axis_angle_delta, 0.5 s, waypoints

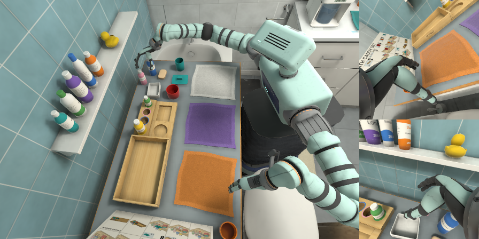R 721 -288 984, 28 55 -79, 90 -43 2, 68, tips 13 -1 104, 18 79 106, 3 79 105. L 415 377 943, 0 0 -100, -100 0 0, 81, tips 13 10 103, 18 -89 104, 3 -89 105. Base. Camera 588 478 1693, 1 -50 -86, -98 18 -11

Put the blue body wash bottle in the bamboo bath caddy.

right position: -3.1 -13.1 -0.6; rotation: -0.61 0.74 0.28 2.0; gripper: 6.8; thumb: 0.0 0.0 0.0; index: 0.0 0.0 0.0; middle: 0.0 0.1 0.0
left position: 0.0 0.0 0.0; rotation: 0.70 -0.65 0.29 0.1
base: 0.0 0.0 0.0
